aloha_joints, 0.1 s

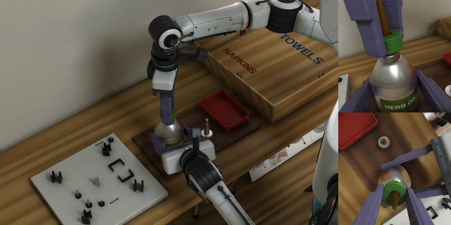R joints 93 8 -85 61 -90 96 -146, 556 -40 964, 0 0 -100, -32 95 0, 42. L joints 9 -2 -22 104 23 -48 159, 559 -42 877, 71 -60 -37, -64 -76 0, 79. Torso joints 354. Base. Camera 48 831 2013, 35 -60 -72, -88 -47 -3
[0.151, -0.034, -0.391, 1.820, 0.404, -0.836, 2.769, 0.62, 1.615, 0.141, -1.490, 1.059, -1.576, 1.668, -2.552, 0.33, 0.354, 0.000, 0.000, 0.000]

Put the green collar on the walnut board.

[0.151, -0.034, -0.391, 1.820, 0.405, -0.836, 2.768, 0.54, 1.620, 0.141, -1.488, 1.058, -1.573, 1.672, -2.840, 0.25, 0.354, 0.000, 0.000, 0.000]
